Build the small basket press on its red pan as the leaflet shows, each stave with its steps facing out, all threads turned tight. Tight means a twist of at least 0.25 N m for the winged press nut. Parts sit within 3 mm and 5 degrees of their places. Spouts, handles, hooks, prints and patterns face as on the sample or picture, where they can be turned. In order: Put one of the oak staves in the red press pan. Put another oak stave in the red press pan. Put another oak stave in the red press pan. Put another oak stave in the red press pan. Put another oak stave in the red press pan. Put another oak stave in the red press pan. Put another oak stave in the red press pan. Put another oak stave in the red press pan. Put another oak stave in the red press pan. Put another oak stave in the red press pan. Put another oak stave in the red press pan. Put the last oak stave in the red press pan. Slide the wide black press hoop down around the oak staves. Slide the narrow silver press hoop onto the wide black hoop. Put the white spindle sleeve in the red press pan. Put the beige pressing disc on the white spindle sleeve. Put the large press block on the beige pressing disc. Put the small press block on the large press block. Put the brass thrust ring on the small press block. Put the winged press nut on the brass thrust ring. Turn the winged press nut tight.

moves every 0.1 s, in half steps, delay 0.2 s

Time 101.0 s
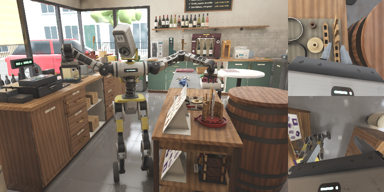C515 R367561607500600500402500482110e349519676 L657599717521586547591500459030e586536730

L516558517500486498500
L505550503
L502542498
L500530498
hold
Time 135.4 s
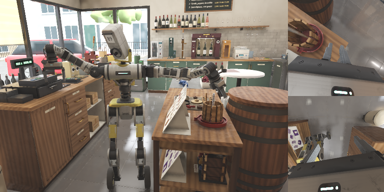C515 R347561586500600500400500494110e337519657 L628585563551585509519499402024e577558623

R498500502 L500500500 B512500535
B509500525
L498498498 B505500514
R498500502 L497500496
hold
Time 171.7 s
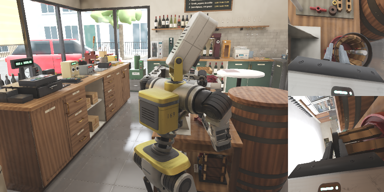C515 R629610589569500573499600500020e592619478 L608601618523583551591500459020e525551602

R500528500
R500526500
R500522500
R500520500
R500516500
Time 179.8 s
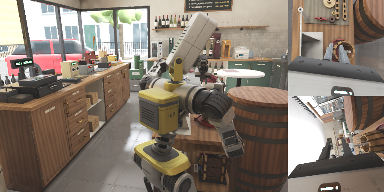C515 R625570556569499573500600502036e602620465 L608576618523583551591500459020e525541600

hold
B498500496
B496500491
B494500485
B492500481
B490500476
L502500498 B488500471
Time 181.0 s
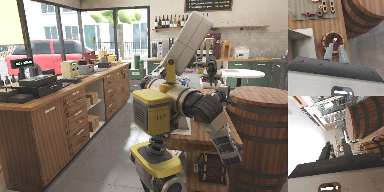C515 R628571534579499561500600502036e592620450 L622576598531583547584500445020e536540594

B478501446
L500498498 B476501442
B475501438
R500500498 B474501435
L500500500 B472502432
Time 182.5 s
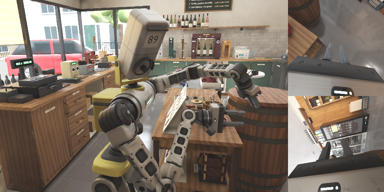C515 R593570434599499486501600501036e510620401 L634576483555583511519500402020e571541544

B465503414
B465503414
B466502415
B466502416
B466503417
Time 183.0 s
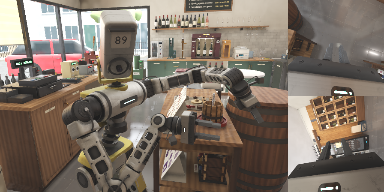C515 R558570406589499455501600501036e469620401 L612576439556583492487500401020e572540517

B466503418
B467502419
B468502421
B469502423
B470502425
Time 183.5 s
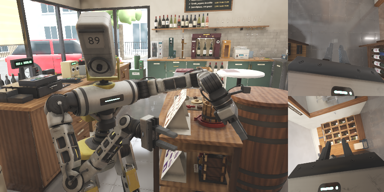C515 R517570391570499429502600500036e431620415 L579576405551583475456500410020e565541492

B470502427
B471502430
B473502433
B475502437
R502500500 B476501440
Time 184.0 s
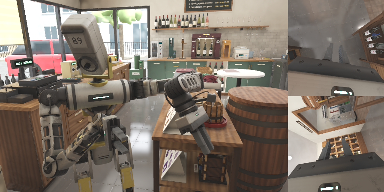C515 R478570389548499412502600500036e402620436 L542576386542583462433500426020e552541472

B477501444
B478501447
L502500502 B480501451
B482501455
B484501460
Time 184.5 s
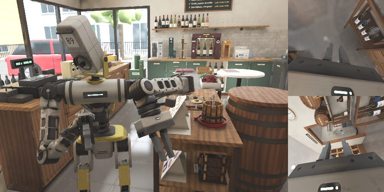C515 R449570395528499404502600500036e384620459 L510576378532583454418500442020e539540460

R502500500 B485500465
L502500500 B487500469
B489500473
B491500478
B493500483
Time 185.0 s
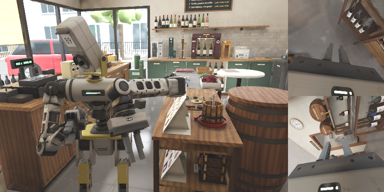C515 R431570403514499401502600499036e375620475 L490575377526583450411500454020e529541454

R502500500500498500500 L502500502 B495500488
B497500493
hold
B496500499
B488500499
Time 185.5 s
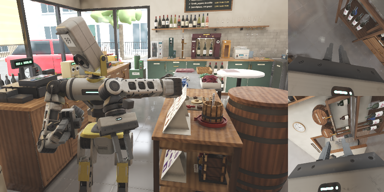C515 R425570406510499400502600499036e372620482 L483576377523583448409500459020e525541452

B479500498
B471500497
R500500502 B463500495
L500500500 B456501495
B451501495
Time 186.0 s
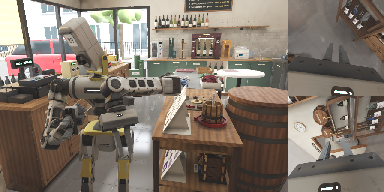C515 R425570416509499400502600499036e373620491 L482576387523583448409500459020e525541459

B446500494
B441500493
B436500493
B433501493
B431501492
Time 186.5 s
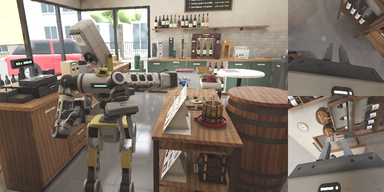C515 R425571445507499400502600499036e375620520 L482576415521583448408500462020e526541485

B430501492
B430500492
B431500492
B433500493
B436501493
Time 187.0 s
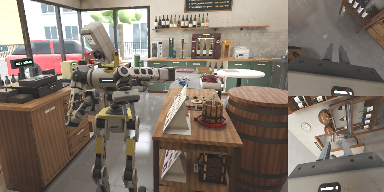C515 R427570484504499400502600499036e378620560 L482576452520583447407500464020e528541520

B440501493
B444500494
B449500495
B455500495
B462500495
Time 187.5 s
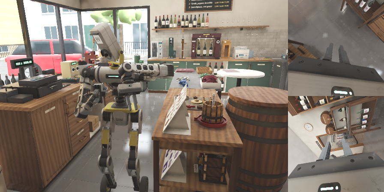C515 R429570518501499400502600499036e382620596 L484576484519583447406500467020e531541552

B469500496
B476500498
B484500499
B493500499
B499500502
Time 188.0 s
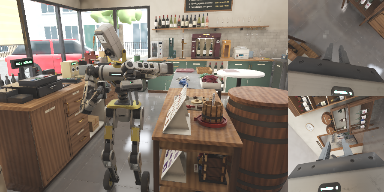C515 R430570536500499400501600499036e385620616 L485575502518582446405500468020e533541571

B501500509
B500500517
B500500525
L502500502 B500500533
R502500500 B499500540
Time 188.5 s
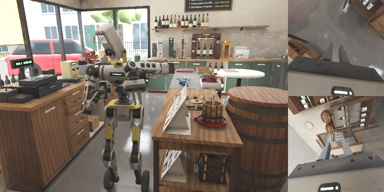C515 R435570536503499400502600499036e386620616 L490576503520583447406500465020e536541574

B499500546
B500500553
L500500500500498500500 B500500559
L502500500 B500500565
R502500502 B500500569
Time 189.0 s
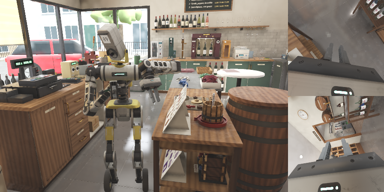C515 R457570535521499402502600499036e394620607 L517576513529583451414500449020e549541589

B500500573
B500500576
B500500579
L500500502 B500500581
B500500582
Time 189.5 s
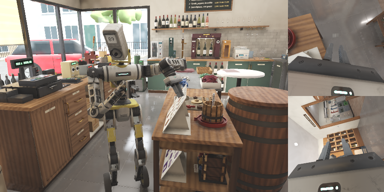C515 R491570542547499411502600500036e411620594 L555576537541583461432500427020e564541618

B500500582
B500500581
B500500580
B500500578
B500500575
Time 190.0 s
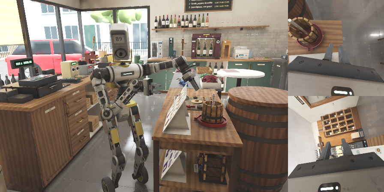C515 R526570560572499430502600501036e433620585 L588576576551583476458499409020e572541656

B500500571
B500500566
L500500498 B500500561
B500500556
B500500550
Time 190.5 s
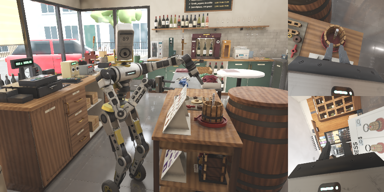C515 R550570584588499452501600501036e455620583 L606576616556583491484499401020e568541690

R500500498 B500500543
L500500498 B500500536
B500500528
B500500521
R498500498 B500500513
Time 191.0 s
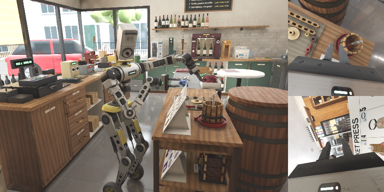C515 R561570602595499468501600501036e469620585 L611576643556583500501499400020e561541710

L500500498
hold
L500500498
hold
L500500500500502500500
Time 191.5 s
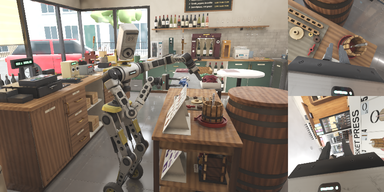C515 R563570605596499471501600501036e472620586 L611576648556583502504500400020e558541715

hold
hold
L500480500
L498460502
L495460517500494500500
L489476537500488500500
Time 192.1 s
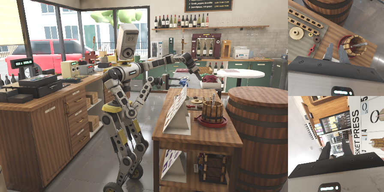C515 R563570606596499471501600501036e472620586 L611574648556583502503500400020e558540715

L481494567500480500500
L474508593500472500500
L470524610500468500500
L467536617500466500500
L467544617500464502500
